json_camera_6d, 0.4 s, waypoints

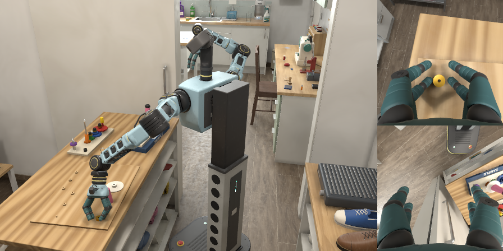R 57 -386 2143, 1 90 43, -67 33 -67, 112, tips 19 -66 131, 19 66 131, -19 66 131, -19 -66 131. L -379 377 1394, -4 99 -11, -100 -3 8, 30, tips 19 23 131, 19 -24 131, -19 -24 131, -19 23 131. Base. Camera 979, -1 -90 -43
{"right": {"position": [0.057, -0.386, 2.143], "rotation": [0.742, 0.285, -0.607, -0.670, 0.326, -0.666], "gripper": 0.112, "thumb": [0.019, -0.066, 0.131], "index": [0.019, 0.066, 0.131], "middle": [-0.019, 0.066, 0.131], "ring": [-0.019, -0.066, 0.131]}, "left": {"position": [-0.379, 0.377, 1.394], "rotation": [-0.077, -0.114, -0.991, -0.996, -0.030, 0.081], "gripper": 0.030, "thumb": [0.019, 0.023, 0.131], "index": [0.019, -0.024, 0.131], "middle": [-0.019, -0.024, 0.131], "ring": [-0.019, 0.023, 0.131]}, "base": [0.000, 0.000, 0.000]}

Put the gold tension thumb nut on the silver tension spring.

{"right": {"position": [0.057, -0.386, 2.143], "rotation": [0.742, 0.285, -0.607, -0.670, 0.325, -0.667], "gripper": 0.112, "thumb": [0.019, -0.066, 0.131], "index": [0.019, 0.066, 0.131], "middle": [-0.019, 0.066, 0.131], "ring": [-0.019, -0.066, 0.131]}, "left": {"position": [-0.379, 0.380, 1.396], "rotation": [-0.077, -0.113, -0.991, -0.996, -0.032, 0.081], "gripper": 0.016, "thumb": [0.019, 0.015, 0.131], "index": [0.019, -0.016, 0.131], "middle": [-0.019, -0.016, 0.131], "ring": [-0.019, 0.014, 0.131]}, "base": [0.000, 0.000, 0.000]}
